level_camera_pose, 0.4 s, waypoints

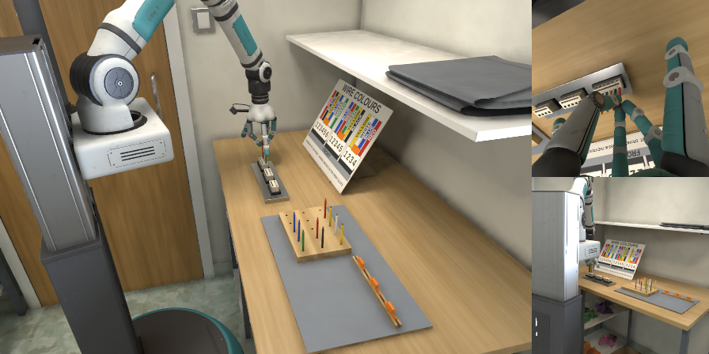R -34 525 1231, 0 100 0, 89 0 46, 4, tips 0 -10 146, 96 -31 142, 6 7 147, -6 8 147, -99 -32 140. Base. Camera 630, -2 48 88, 100 4 0
R491631558500600500589500546004t500500500i500500500m500500500r500500500l500500500 B500500500

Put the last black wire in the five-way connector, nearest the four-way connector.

R493617551500600500589500546022t500491500i509497494m505508500r495507499l491497493
